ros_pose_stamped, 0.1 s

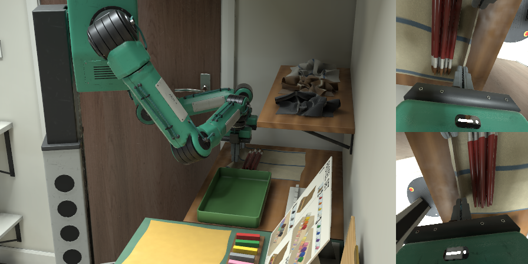R 488 47 835, -2 0 -100, 93 -36 -2, 2. L 540 169 838, -1 0 -100, -93 36 1, 2. Base. Camera 113 -1744 1629, 12 93 -35, 99 -13 -1
right_pose: {position: {x: 0.4876, y: 0.0474, z: 0.8354}, orientation: {x: -0.826, y: -0.564, z: 0.005, w: 0.006}}
right_gripper: {position: 0.0021}
left_pose: {position: {x: 0.5403, y: 0.1692, z: 0.8377}, orientation: {x: 0.566, y: -0.824, z: -0.003, w: 0.004}}
left_gripper: {position: 0.0020}
base: {forward: 0.0000, left: 0.0000, turn_left: 0.000}

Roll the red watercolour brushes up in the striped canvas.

right_pose: {position: {x: 0.4972, y: 0.0438, z: 0.8424}, orientation: {x: -0.826, y: -0.563, z: 0.013, w: 0.013}}
right_gripper: {position: 0.0055}
left_pose: {position: {x: 0.5500, y: 0.1656, z: 0.8457}, orientation: {x: 0.566, y: -0.824, z: -0.010, w: 0.011}}
left_gripper: {position: 0.0052}
